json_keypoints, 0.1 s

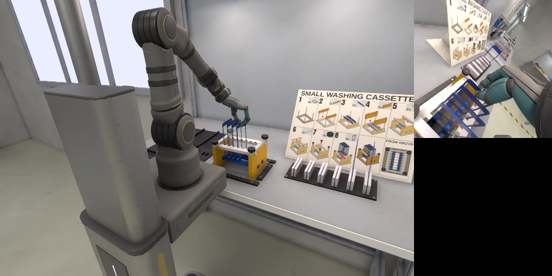R 361 -61 187, 10 -2 -99, 13 -99 4, 0, tips 14 35 103, 18 47 104, 3 46 102. Base. Camera -394 -447 502, 74 54 -40, 56 -82 -8
{"arm": {"points": [348.7, -58.1, 306.1, 359.6, -51.1, 186.3, 362.2, -70.9, 187.1], "thumb": [13.9, 35.3, 103.0], "index": [17.5, 47.4, 104.4], "middle": [3.4, 46.1, 101.8]}, "base": [0.0, 0.0, 0.000]}

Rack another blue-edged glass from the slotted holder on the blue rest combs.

{"arm": {"points": [350.0, -64.0, 321.5, 360.7, -55.9, 201.7, 363.6, -77.9, 202.5], "thumb": [13.9, 33.4, 102.9], "index": [17.5, 49.4, 104.4], "middle": [3.4, 48.5, 101.9]}, "base": [0.1, -0.2, 0.000]}
